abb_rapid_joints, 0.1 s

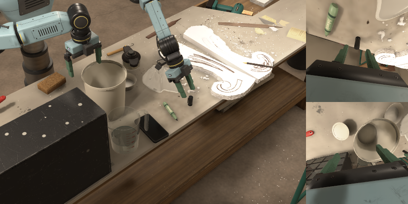R joints 90 14 -81 81 -91 99 -114, 485 -32 1018, 0 0 -100, 0 100 0, 110. L joints 80 29 -108 50 -105 44 -135, 683 317 827, 50 10 -86, -18 98 1, 52. Torso joints 277. Camera 1531 -655 1975, -53 49 -69, 67 75 1
T_ROB_R: MoveAbsJ [90.4,14.3,-81.3,80.5,-91.0,98.7,-113.7], vmax, fine, tool0;
T_ROB_R: g_MoveTo 110.0;
T_ROB_L: MoveAbsJ [80.4,28.6,-107.6,49.9,-105.0,43.6,-135.3], vmax, fine, tool0;
T_ROB_L: g_MoveTo 52.0;
Set_torso [276.6];

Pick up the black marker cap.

T_ROB_L: MoveAbsJ [79.6,27.7,-107.2,47.8,-104.2,43.2,-136.7], vmax, fine, tool0;
T_ROB_L: g_MoveTo 50.6;
